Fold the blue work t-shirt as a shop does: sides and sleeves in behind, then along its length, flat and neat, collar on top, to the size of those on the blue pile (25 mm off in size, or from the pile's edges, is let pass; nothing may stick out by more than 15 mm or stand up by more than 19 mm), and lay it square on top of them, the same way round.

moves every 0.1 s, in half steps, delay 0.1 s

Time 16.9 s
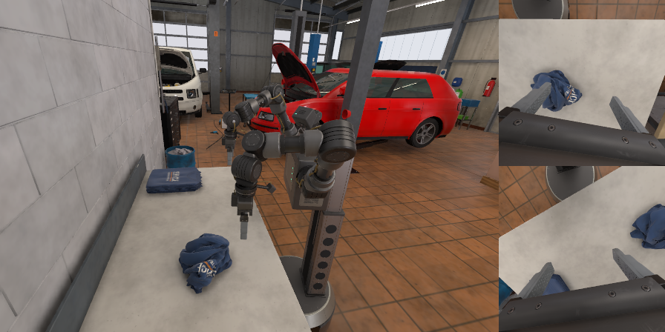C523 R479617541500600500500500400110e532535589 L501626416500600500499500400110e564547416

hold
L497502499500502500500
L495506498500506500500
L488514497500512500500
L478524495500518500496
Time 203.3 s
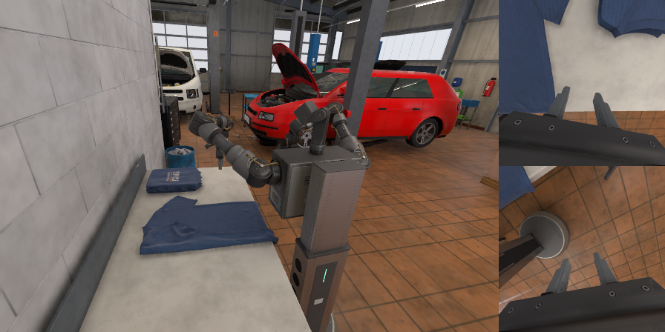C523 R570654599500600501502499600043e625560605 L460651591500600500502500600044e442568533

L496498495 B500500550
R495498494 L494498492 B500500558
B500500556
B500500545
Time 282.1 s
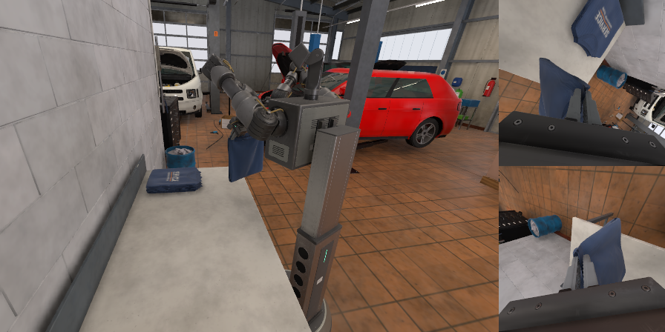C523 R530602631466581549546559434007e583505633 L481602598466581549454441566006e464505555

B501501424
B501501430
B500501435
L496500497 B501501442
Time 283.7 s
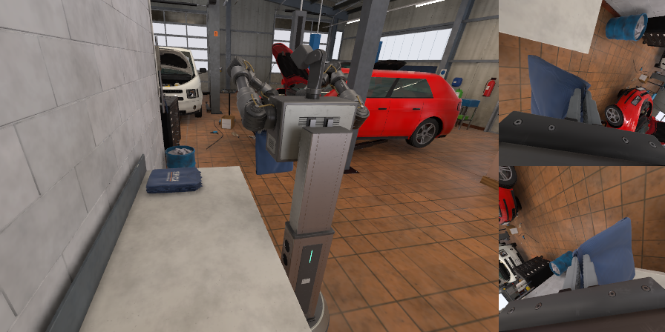C523 R575602648487580558519559422007e621505636 L517602636486581558481441578006e482505603

B552499489
B558499490
B563498490
B567498492
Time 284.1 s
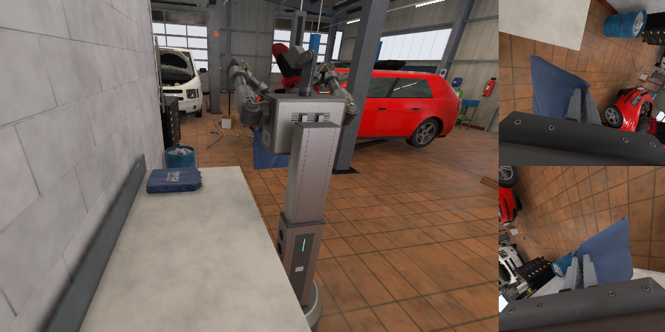C523 R571602671487580558518559422007e617505658 L514602658487581558482441579006e478505626

B570498494
B571498496
B570498497
B570498498
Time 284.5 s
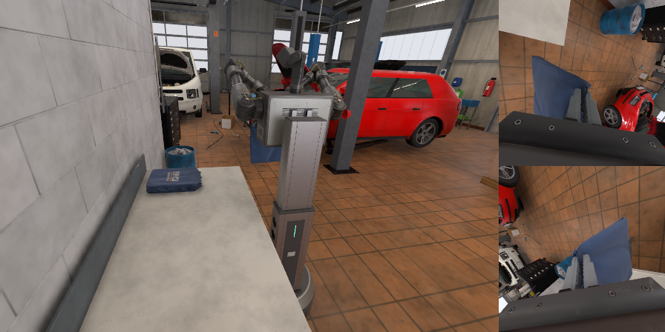C523 R566602700488581558517559421007e612505686 L509602688488581558483441579006e472505656

B568498500
B565498501
B561499502
B556499503
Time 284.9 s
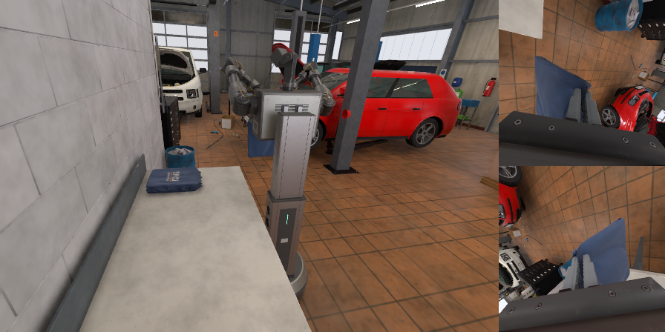C523 R561602727488581558516559421007e606505713 L503602716488581558484441579006e467505683

B551499503
B543499502
B535499502
B527499502
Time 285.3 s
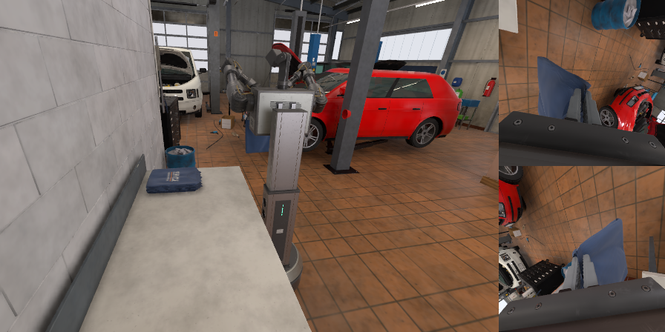C523 R557602746488581558516559421007e603505728 L499602734488581558483441579006e463505699

B519499502
B510499502
B503499502
B500499506
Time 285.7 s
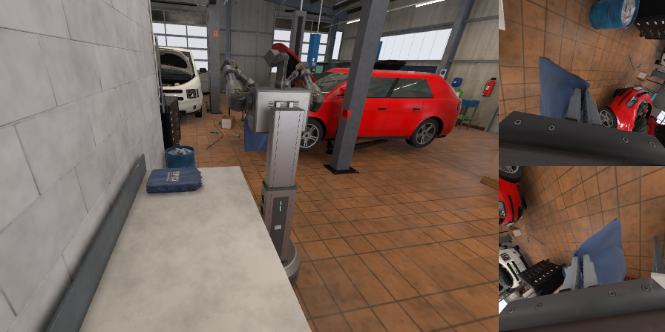C523 R554602754488581558517559421007e600505737 L497602743488581557483441579006e461505706

B500499512
B501499520
L496502502 B502499528
R495500503 L495502503 B503499535
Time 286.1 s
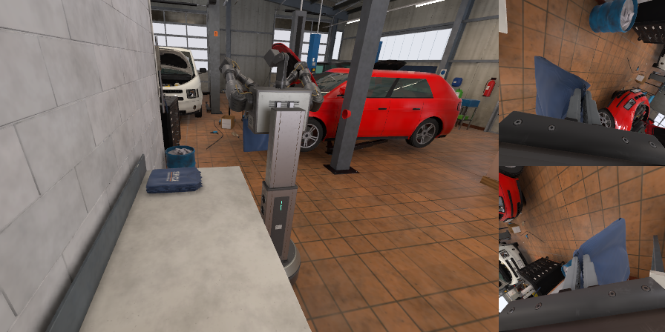C523 R550602753486580558519559422007e597505739 L493602740486581557480441578006e458505704

B504499543
R496498497500500500500 B504499550
B504499557
L498498496 B504499562
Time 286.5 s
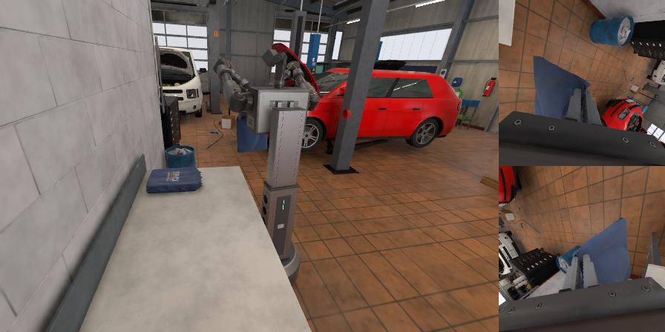C523 R531602754478581555530559425007e577505746 L477602733478581555470441575006e446505689

B504499566
R498500501 B505499571
B506499575
R499500498500498500500 B506499581
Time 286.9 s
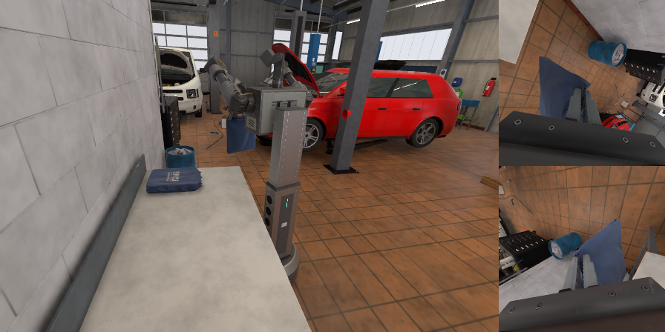C523 R506602750468581550544559432007e552505751 L457602718468581549456441568006e434505669

L499500498500498500500 B506499584
B506499586
B507499589
L501498497 B507499590
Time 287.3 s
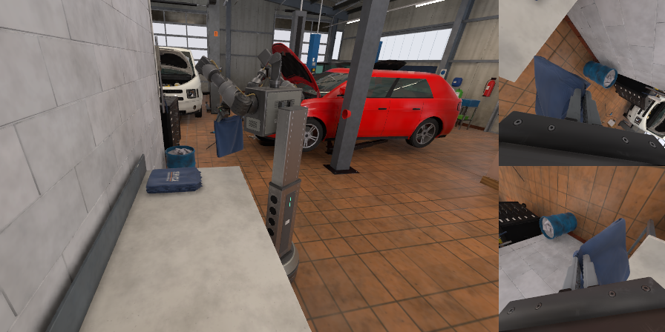C523 R477602737457581540559559445007e520506750 L436602695457581540441441555006e426505642

B507499590
R500498500 B507499591
B507499590
B507499588
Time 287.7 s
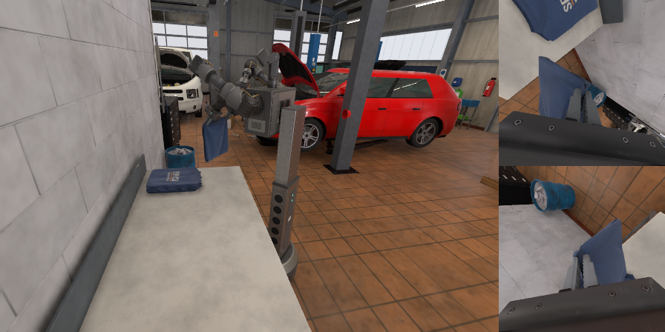C523 R449602718448581528571559462007e489505741 L421602666448581528429441538006e425505613

B507499587
B507499584
B507499580
B506499576
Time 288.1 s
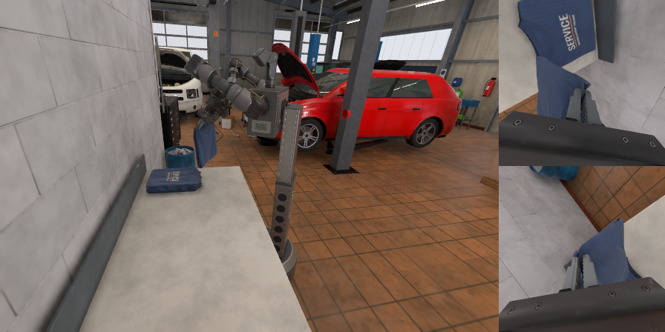C523 R429602693443581515578559480007e462505725 L414602636443581515422441520006e430505586

B506499571
B506499566
L503498501 B506498559
R502500504 B505498553
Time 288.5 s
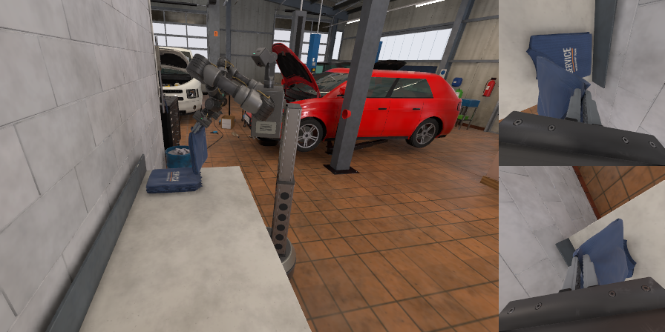C523 R419602672441581505580559494007e448505712 L413602613441581504419441506006e437505570

R502500504 B505498547
B504498540
B504498533
L501500502 B503498525
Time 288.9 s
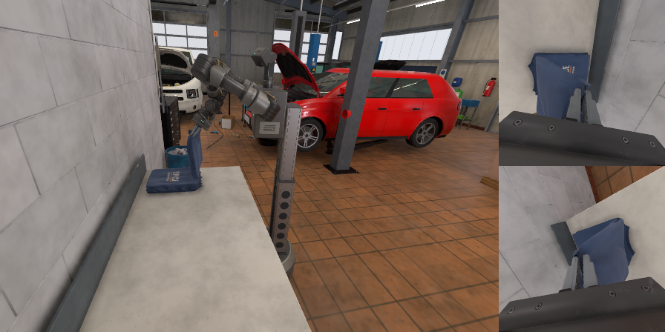C523 R412602653441581496580559506007e435506696 L416602594441581495419441494006e447505553

R501498502 B502498517
R500498504 L500500504 B501498509
L500498504
R502500504
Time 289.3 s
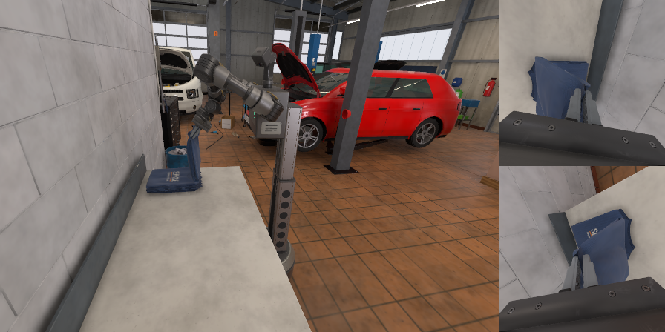C523 R411602647441581493580559510007e432505693 L417602589442581493420441490006e449505551

hold
hold
hold
hold
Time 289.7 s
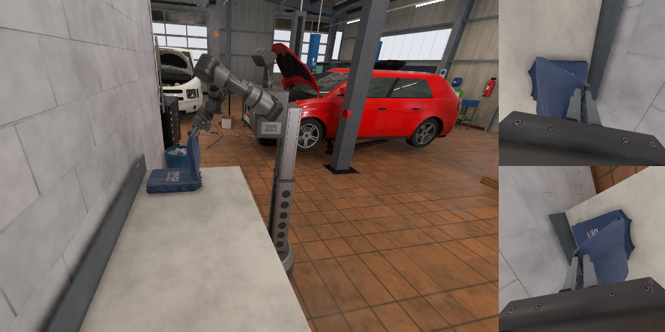C523 R411602648441581493580559509007e432506693 L417602590442581493420441490006e449505551

hold
hold
B500500500
hold
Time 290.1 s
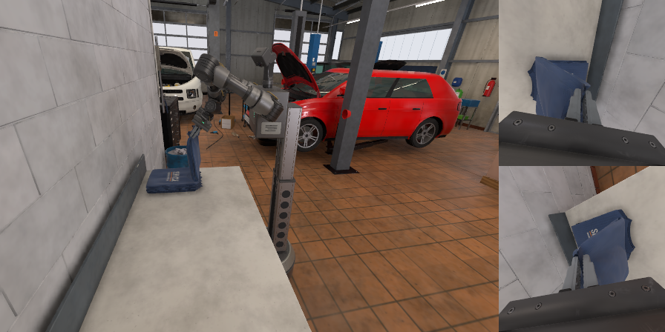C523 R411602648441581493580559509007e432506693 L417602590441581493420441490006e449505551

hold
hold
hold
hold
hold
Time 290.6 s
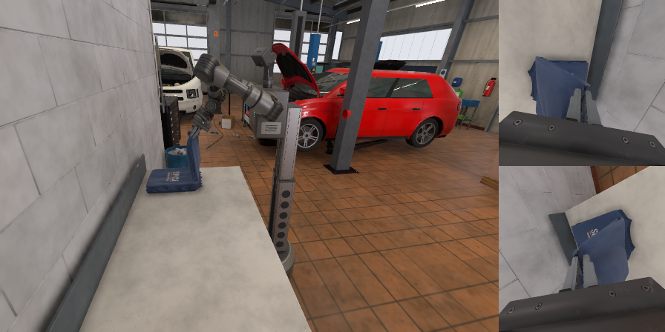C523 R411602648441581493580559509007e432506693 L417602590442581493420441490006e449505551

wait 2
R496500500 L496500500
R487500502 L489500501
R474500502501498502500 L479500503501498502500
R462500503499496503500 L470498506499496503500
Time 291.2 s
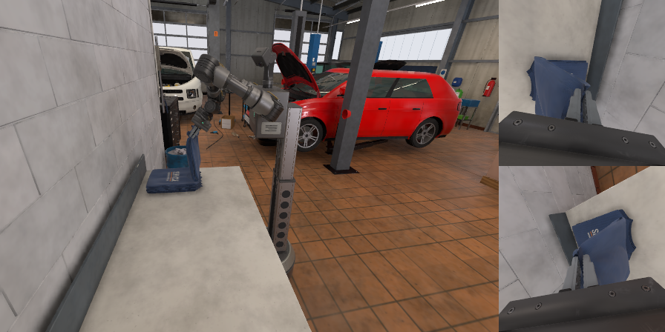C523 R408602648441580493580559510007e432507695 L415602590441581493420441490006e448506550

R451500504499496503500 L461500506499496503500
R446500504499496503500 L456500506499496503500
R444498503500496504500 L455500504500498504500
R445498500500496504500 L454498502500498504500
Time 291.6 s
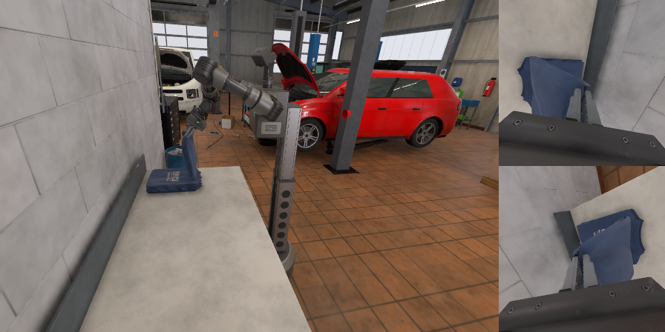C523 R399602649440580491579561511007e430510701 L407602591440580491421439489006e447508551

R445498500500496504500 L453498501500496504500
R446498500e496516524 L454500502500496504500
R445500502497496504500e497514521 L454500502500496504500
R445500502498496505500e496516520 L454500502500496504500
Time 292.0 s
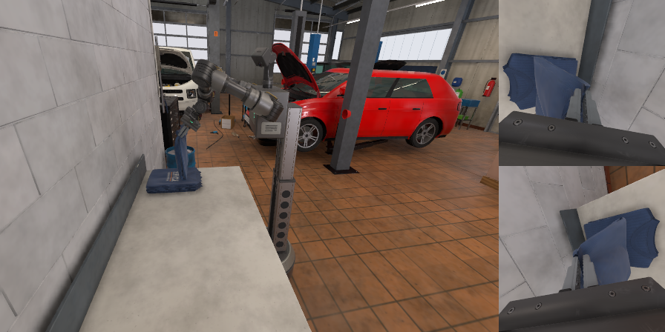C523 R388602649439578490577562513007e429514707 L398602591438578489423437487006e446511551

R445500502e495518516 L453500501
R448500499499496503500e495520512 L453500501500498504500
R447500497500496504500e495518513 L453498499500496504500
R448500499500496504500e495518507 L455500500500496504500
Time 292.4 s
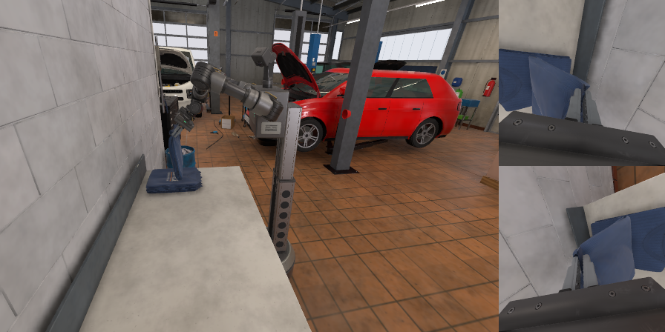C523 R377603649437577488575564514007e428518710 L388602591437576488425435486006e444514551

R446498500500496504500e495516504 L453500499500496504500
R448500499498496505500e495516504 L453500499
R448500499 L453500499500496504500
R448500499499498503500 L452498497
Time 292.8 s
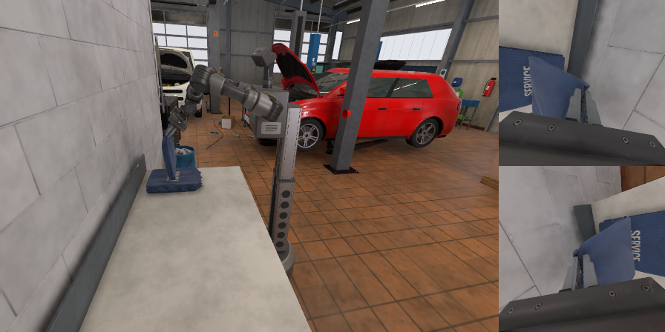C523 R366603649435575486573566516007e427521711 L378603591435575486427434484006e443517553

R447500497500498504500 L449500496500498504500e494512514
R447500492 L448500494500500504500
R446500489500500504500 L446500491
R445502487 L445502487500500504500
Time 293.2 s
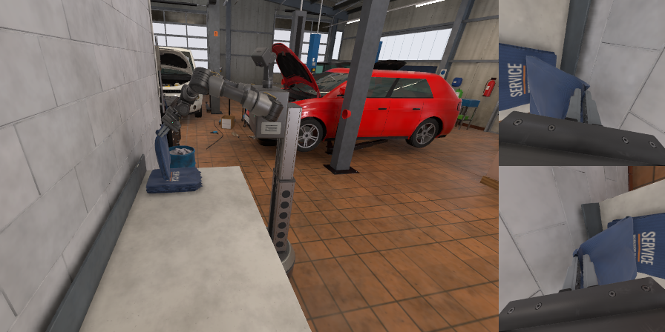C523 R354603648434574485572568516007e425525709 L368603590434573485428432484006e441520556

R445502487498498505500 L444502485500500504500
R446502486e491518473 L446502486500500504500
R448502485498500505500e492516466 L446502486498500505500
R451500486 L450502489
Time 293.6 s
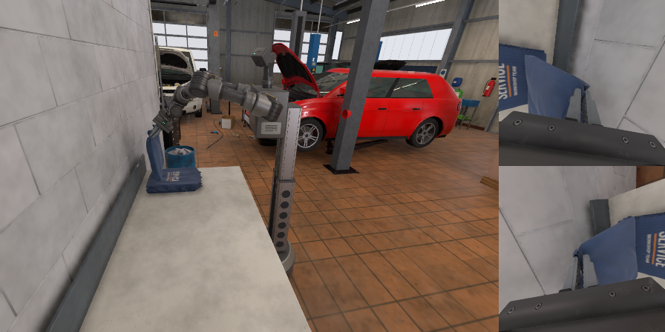C523 R342604644432572484570570516007e423530702 L355604587432572485430430484006e439526557

R455502486500500504500 L455502486e490534503
R458504487 L460504486500500504500
R465504488500500504500 L464504486
R471506492 L469504491500500504500
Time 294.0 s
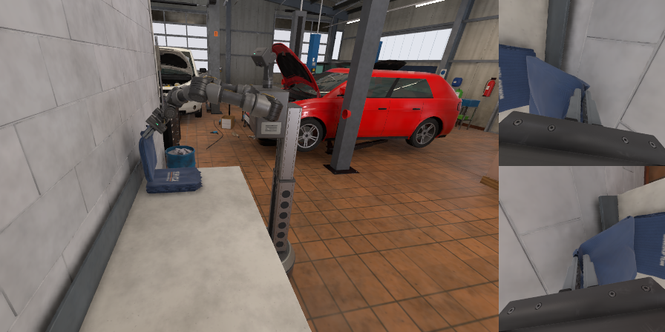C523 R333605642431570484568571516007e422534695 L346605584430570484432429485006e438532558

R475504494499500503500 L475506494
R479508497499500503500 L479508497499500503500
R480512496 L480510496499500503500
R480512496499500503500 L482512495
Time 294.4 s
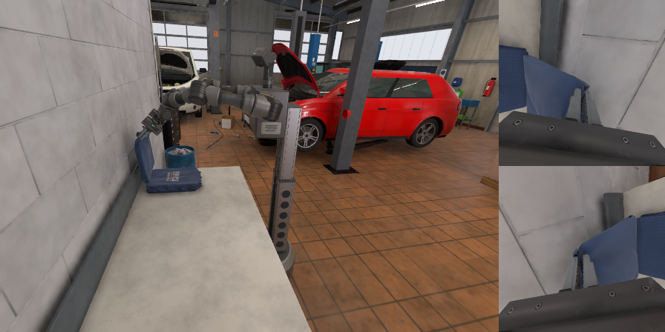C523 R328607641430569484567572515007e421538691 L341606584429569484433428485006e437536561

R485512496 L487514495
R492512497 L490510498
R495508498499500503500 L495508498499500503500
L498504501e497516495
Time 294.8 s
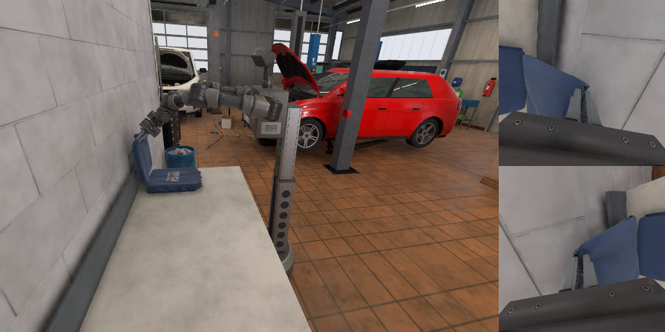C523 R326609640429569484567573515007e421541689 L339609583429569484433427485006e436539562

hold
hold
hold
hold
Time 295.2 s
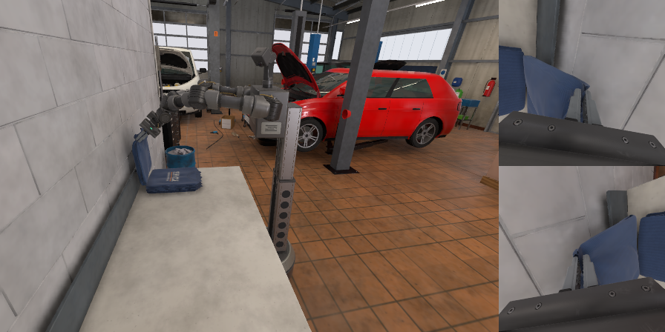C523 R326609640429568484567573515007e421541689 L339609583429568484433427485006e436540561

hold
hold
hold
L502498499
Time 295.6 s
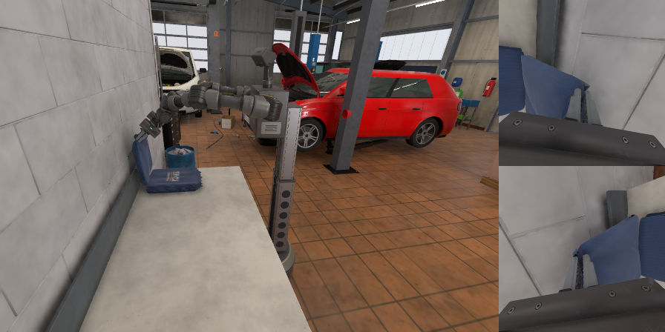C523 R326609640429568484567573515007e421541689 L339609583429568484433427485006e436540561

hold
hold
hold
hold
hold
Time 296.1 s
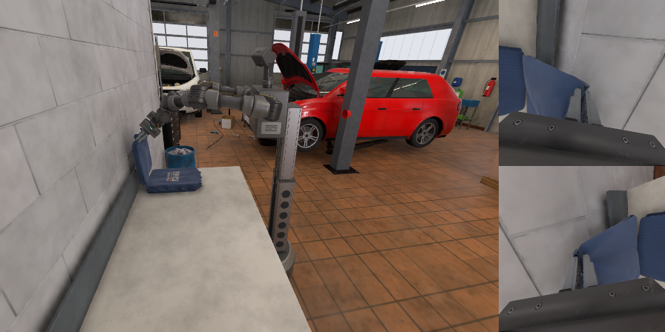C523 R326609640429568484567573515007e421541689 L339609583429568484433427485006e436540561

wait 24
R503500501 L503498501
R505500502 L504498500
R510502502 L509498500
R512504501 L512496501
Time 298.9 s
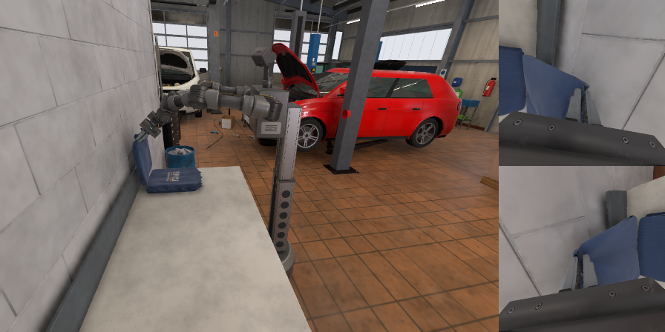C523 R326610640429568484567573515007e421541690 L339609583429568484433427485006e436540561

R515508499503500501500 L514496502
R513510500 L513498500
R513512500 L513502500
R512512503 L512506501
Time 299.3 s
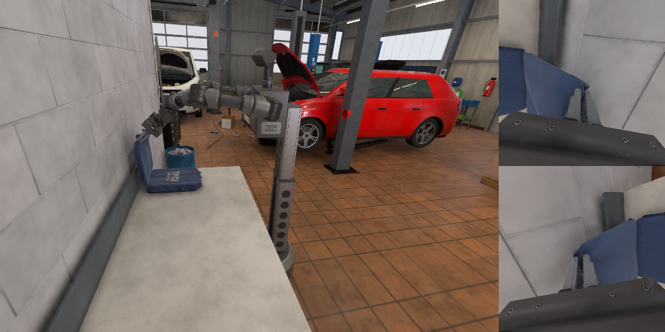C523 R329612640428568484566573515007e420541692 L342609583429568484433427485006e436538558

R510512502 L510510502
R506510504 L508512503
R505506502 L505510502
hold
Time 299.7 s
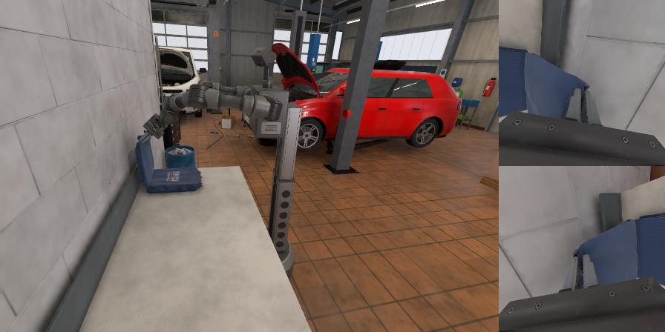C523 R330614641428568484566573515007e420542693 L343611584429568484433427485006e436539558

R502500499 L502502499
hold
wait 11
R504500500 L503498501
R507500501 L507498501501498502500
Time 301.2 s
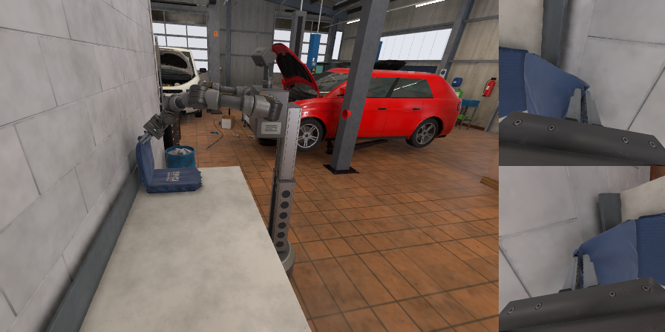C523 R331614641429568484566573515007e420542693 L344612584429568484433427485006e436539558

R513500505 L515500504
R521500506499500503500e502488517 L521502506501500502500
R525504506e503488519 L526504507
R528506506498498501500 L530504507
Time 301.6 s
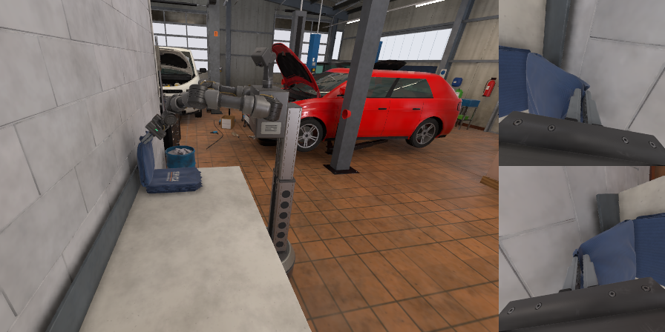C523 R334615642428567484566574515007e421540696 L347612585428568484434426485006e437539556

R530508507498498501500 L532506507499500503500
R533508508 L532508507
R533510508499500503500 L533512508
R535512507 L536514509501500502500e501494497
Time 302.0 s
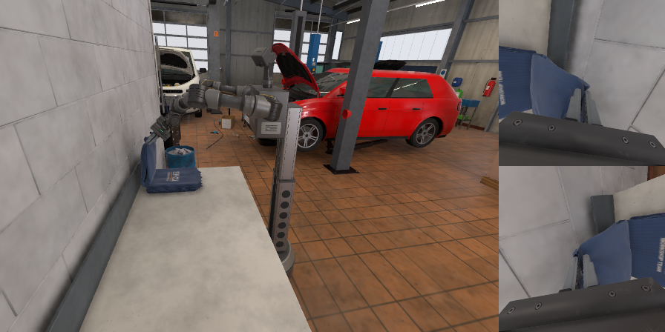C523 R341617643427567483565575515007e421540702 L354614586427567484435425485006e437538553

R535516507499500503500 L537516508499500503500e500498500
R537516507 L537516508
R537518508500500504500 L540520509499498503500
R536520509e500504513 L537520508
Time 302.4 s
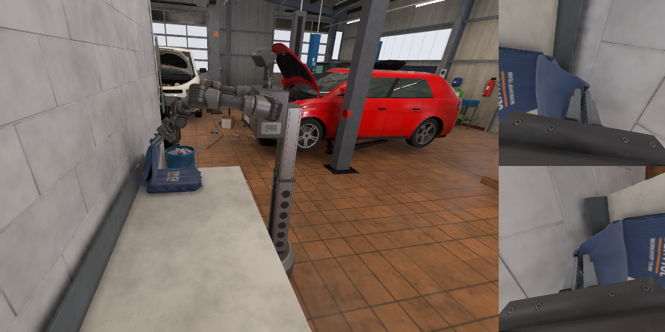C523 R348620645426565483564576514007e421541706 L361617588426565483436424485006e437538553

R535524507 L536522509499500503500
R532522507499500503500e501518520 L533522508499500503500
R532524507e502530526 L535524507499500503500
R531524509499500503500e502532528 L532524507
